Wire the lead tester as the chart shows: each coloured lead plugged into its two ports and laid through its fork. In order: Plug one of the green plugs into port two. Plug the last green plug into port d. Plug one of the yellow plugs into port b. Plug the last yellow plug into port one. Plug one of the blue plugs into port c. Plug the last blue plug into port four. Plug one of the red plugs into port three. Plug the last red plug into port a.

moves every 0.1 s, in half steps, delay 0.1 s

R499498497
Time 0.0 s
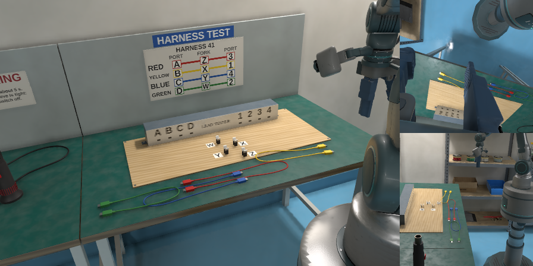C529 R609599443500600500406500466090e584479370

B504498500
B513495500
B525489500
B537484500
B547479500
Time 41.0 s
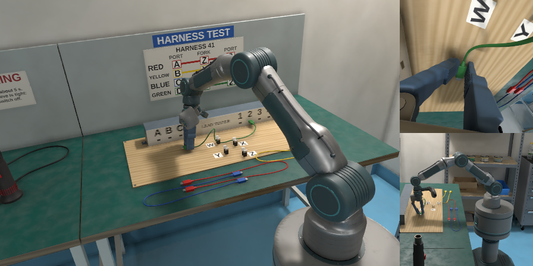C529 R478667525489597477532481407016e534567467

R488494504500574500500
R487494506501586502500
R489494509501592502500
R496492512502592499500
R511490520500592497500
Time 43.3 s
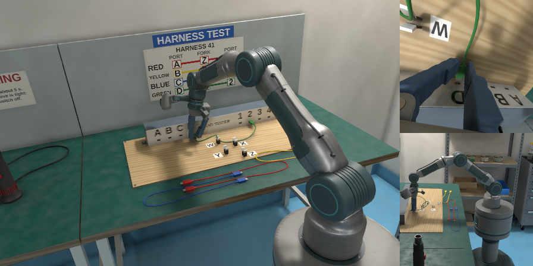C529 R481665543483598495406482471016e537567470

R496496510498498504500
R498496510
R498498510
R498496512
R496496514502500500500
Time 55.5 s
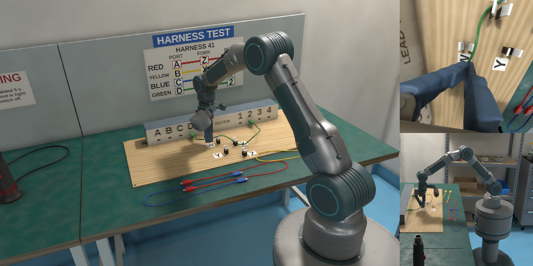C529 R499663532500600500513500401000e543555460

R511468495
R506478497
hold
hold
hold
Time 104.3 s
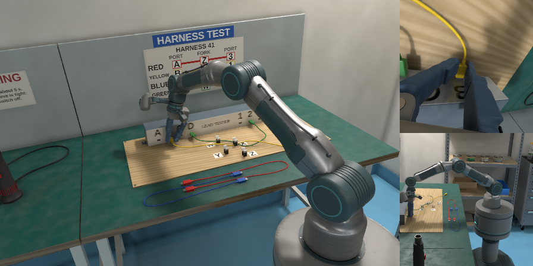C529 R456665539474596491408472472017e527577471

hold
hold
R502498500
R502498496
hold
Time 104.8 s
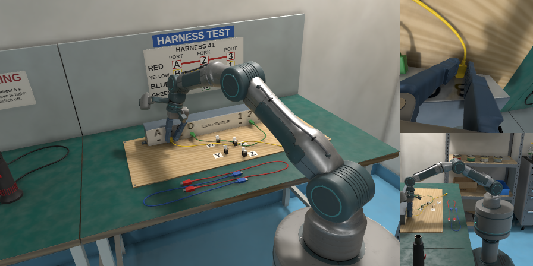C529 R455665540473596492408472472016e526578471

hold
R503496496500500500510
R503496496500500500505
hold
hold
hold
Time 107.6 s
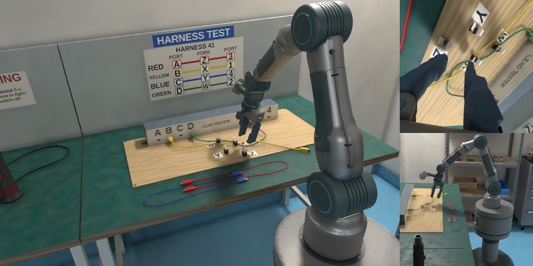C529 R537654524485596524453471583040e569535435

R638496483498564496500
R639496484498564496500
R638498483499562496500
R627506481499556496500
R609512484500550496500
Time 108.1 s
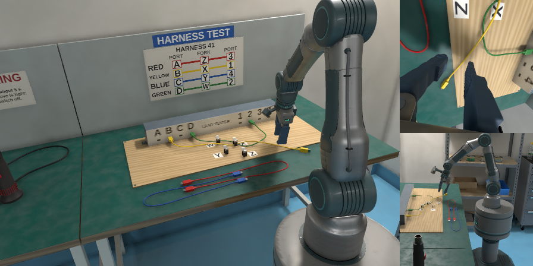C529 R573654518500596527505473596040e577532428

R583516488500540496500
R560516491500530497500
R535516495499518498500
R516512496
R504506499500502497500
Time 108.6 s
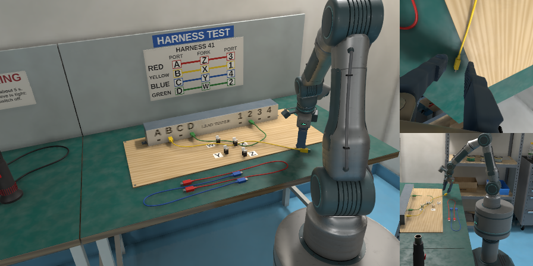C529 R592659515508596525535473590040e581532429

hold
hold
hold
hold
hold
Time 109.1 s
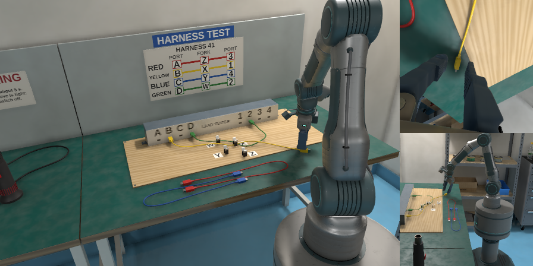C529 R593660515510596525536473589040e581533430

hold
hold
R497498497
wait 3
R497506477477500508480
R492514458456500516500
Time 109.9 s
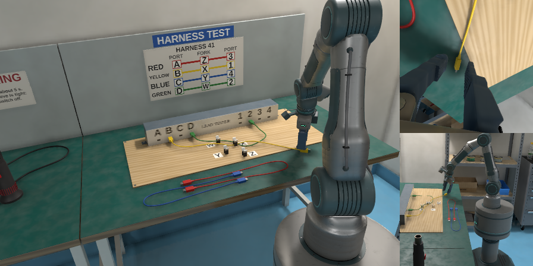C529 R593660515510596525536473589040e581533430

R488518450449498520500
R487518454452498518500
R494522470468500512500
R499526490485500506500
R500516498
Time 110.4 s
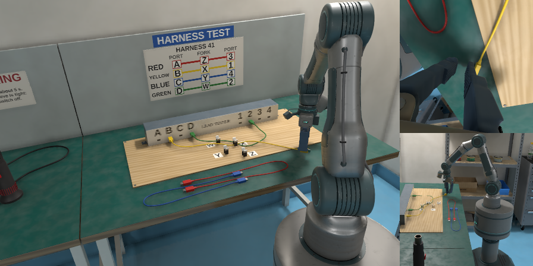C529 R590665506496599489536512592020e584537442

R500504500
R500494502
R503492506
R503492508
R503494510
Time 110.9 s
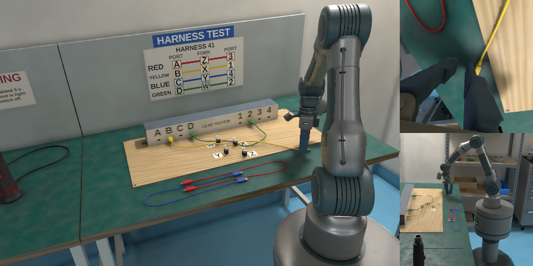C529 R591667506495599487536514592020e584538445

R504494512
R504496512
R504502512
R504506514
R504512512
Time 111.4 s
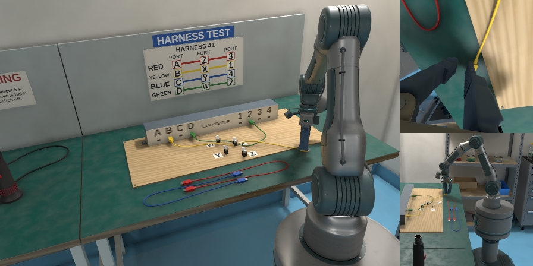C529 R592665510495599487536514592020e585539447

R503514510
hold
R502496502504500497520
R504486512521500491500
R506476523540500486500
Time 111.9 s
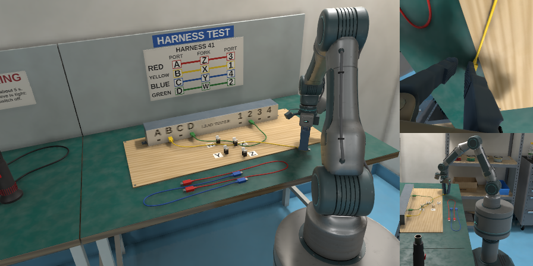C529 R593668512495599488536513592020e585541449

R506468525549500482500
R504470522545500482500
R503474517531500489500
R500480510516500495500
R500488503
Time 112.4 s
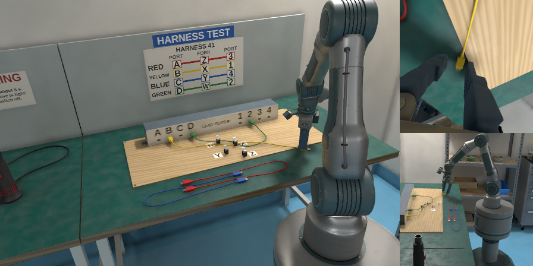C529 R595662518509597522535477591040e582534435

hold
R500498497501500499500
hold
hold
R497514494501500504483
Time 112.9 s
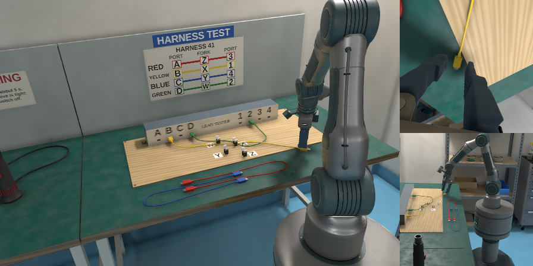C529 R595660519510596525535473590040e582534433

R497528491501498507500
R497532494503498506500
R499524499
R499520501501500501500
R500518503
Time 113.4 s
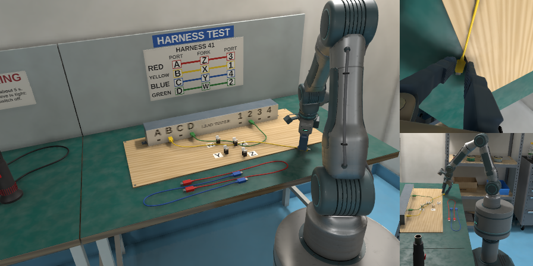C529 R594667518506596526535473590023e583535436

hold
R500502497
R496496487
R492496480
R490496477
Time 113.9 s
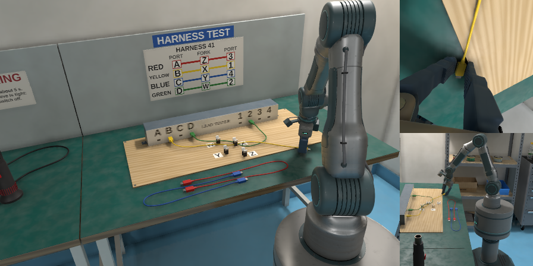C529 R594669518506596526535473590023e583536438

R491498476
R492498477
R492498480
R493498487
R497498494
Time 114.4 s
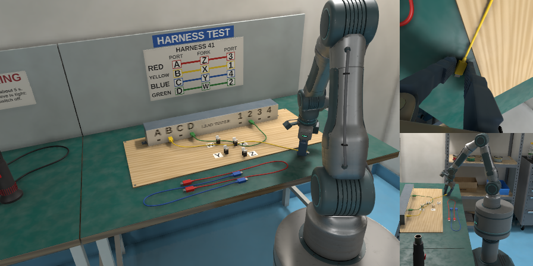C529 R592669512506596527535473590023e582534435

hold
hold
hold
hold
R499500499501512501500
R499502501500524503500
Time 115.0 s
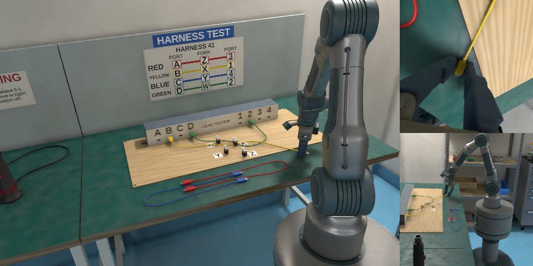C529 R592669512506596526535473590023e582534434

R499504501499522501500
R499504501500514500500
R499502499
hold
R497500500500502500500
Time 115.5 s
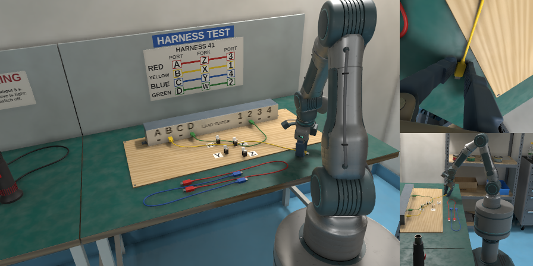C529 R592670512508596525548474584022e581535436

hold
R498500499501500498490
hold
hold
hold
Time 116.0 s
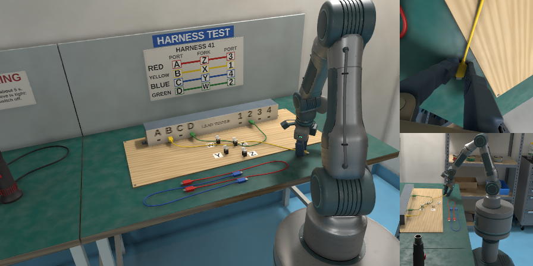C529 R592670513509596525548474583017e581535436

R498490499
R500472497498500496500
R500460497497500495500
R500462497497500495500
R501474498
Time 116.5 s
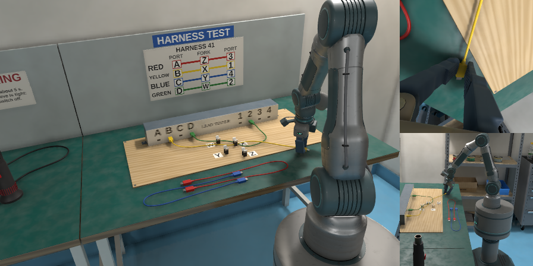C529 R592666512511596524548474584017e580534433

hold
hold
hold
R499496524500478500500
R499494550500452500500
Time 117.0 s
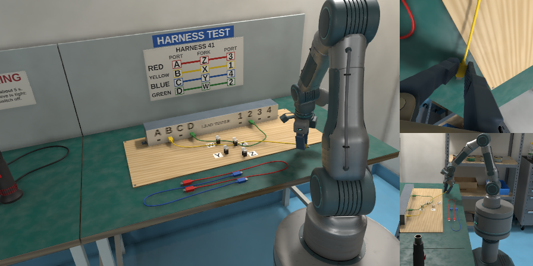C529 R592663512512597523548474584017e580533431

R499494571500434500500
R499492579503424500500
R496490584503416500500
R488490582503410501500
R480490578503408501500
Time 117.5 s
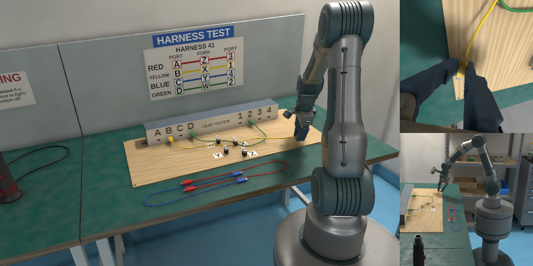C529 R592662530498597526493474596017e584537442

R471492571502408502500
R459492564502408502500
R450494554502408502500
R438494544501410503500
R424494534501410503500
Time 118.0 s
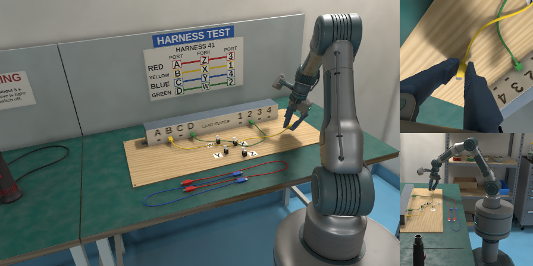C529 R584661549480597516425474561017e586546459

R405496517502410501500
R388498503501412501500
R380498493501420502500
R381500490499430503500
R397504497497456505500
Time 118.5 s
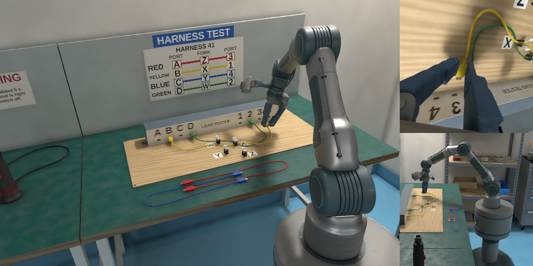C529 R559660554474597497404474489017e577555470

R416510506497484507500
R442512518499500506500
R465514526501504506500
R481514527
R489510524
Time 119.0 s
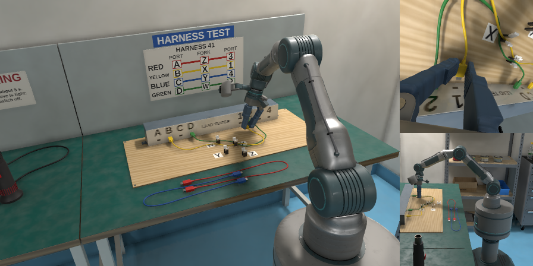C529 R539663557471595491409470472017e569562477

R491504520
R494500515
R497498509
hold
hold
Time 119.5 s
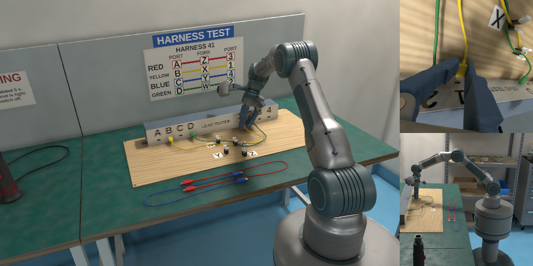C529 R538665562471595491409469472017e568567480

R500498498
hold
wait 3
R498496502500500498500
R497496507
R495498509
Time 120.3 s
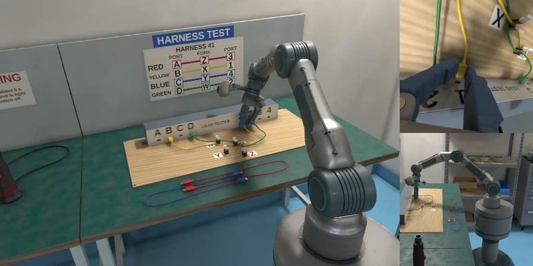C529 R537665562471595491409470472017e567567481

R495498509
R497496507
R497498509
R497498507
hold
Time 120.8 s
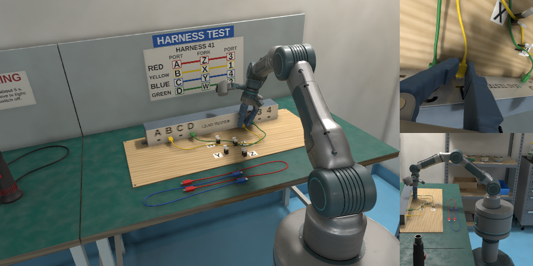C529 R537665565471595491409470473017e567570482

hold
hold
R495498509
R494498515
R494498515
hold
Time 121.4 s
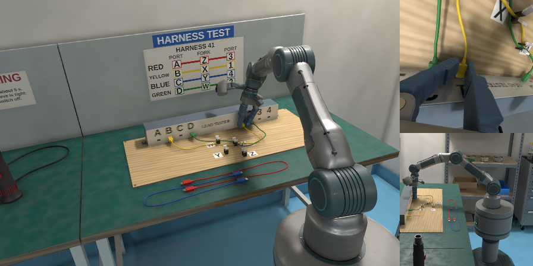C529 R536665566472595490409470473017e567571483

hold
R498498502
R500498498
R499498496
R499498496502500500500
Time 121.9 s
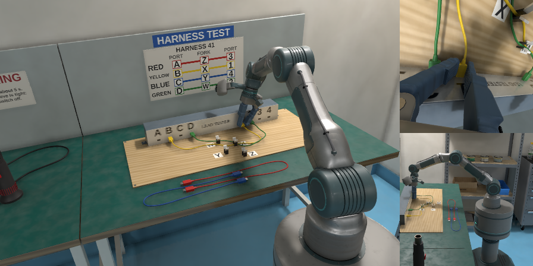C529 R536665566471595491409470472017e567571483

hold
hold
R499498496500500500510
R499498496500500500505
hold
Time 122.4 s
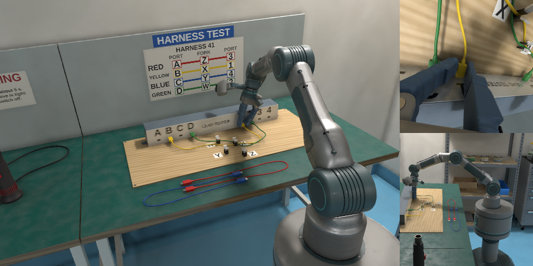C529 R536665566472595491409470472026e567570483

hold
hold
hold
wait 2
R501476492
R501456482500502500500
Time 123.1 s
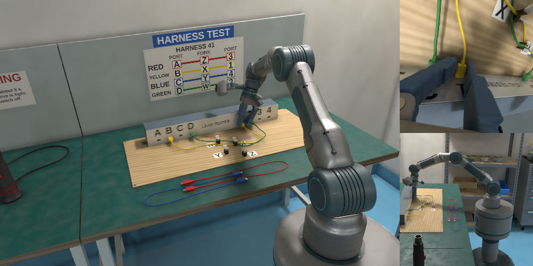C529 R536665566472595491409470472022e567570483

R499444454500512500500
R496452424500526500518
R485468397502544498500
R476486384501558498500
R468494380499564498500
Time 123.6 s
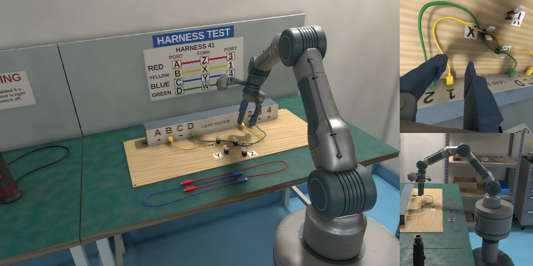C529 R534655549471596499405471494040e568554468

R470496379499566498500
R472496379499566498500
R473496379499566498500
R474494381499564499500
R475496382497564498500
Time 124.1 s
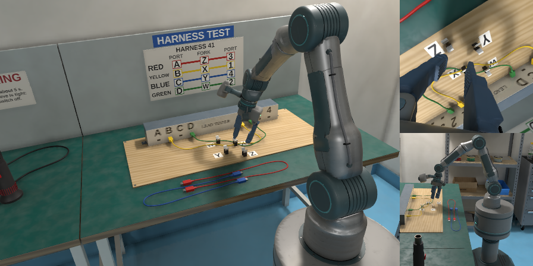C529 R527654518476596515418472549040e567537439

R477496385497564498500
R477498390498562499500
R481504401498556499500
R486512415498548500500
R490518434498538500500
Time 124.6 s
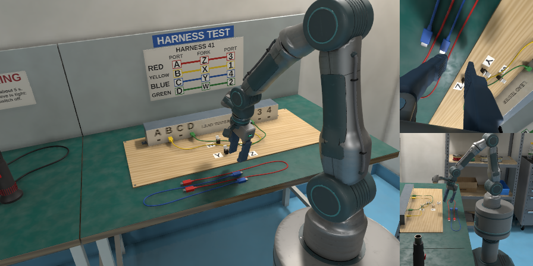C529 R521655490487596525454472584040e569530417

R494518452498530500500
R497514472498518500500
R499512486498508500500
hold
hold
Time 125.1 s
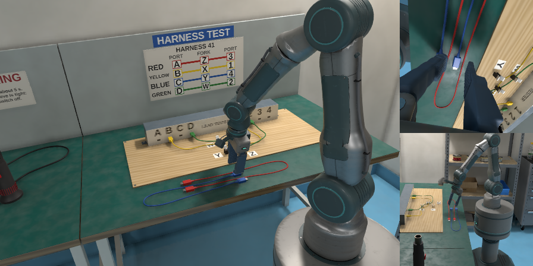C529 R519659482492596526470473592040e568530414

hold
hold
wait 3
R504500500
hold
hold
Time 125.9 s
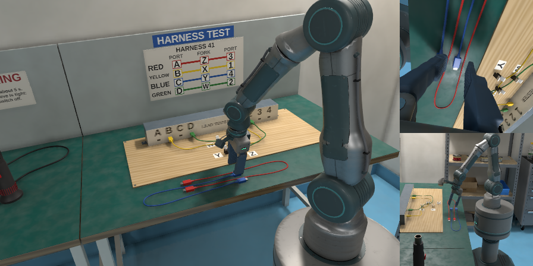C529 R519659482492596525470473592040e568530414

hold
R504516496500500500483
R505536493
R506542495
R504532498
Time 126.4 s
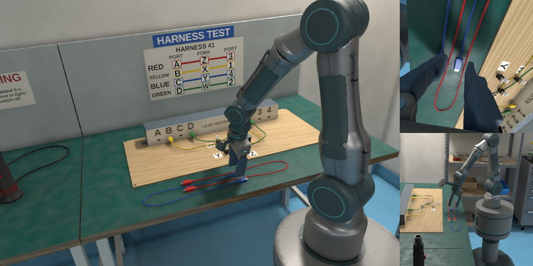C529 R520663481492596525470474592040e566531417

R504524500
R502520502
R500516502
R500510502
R500510502
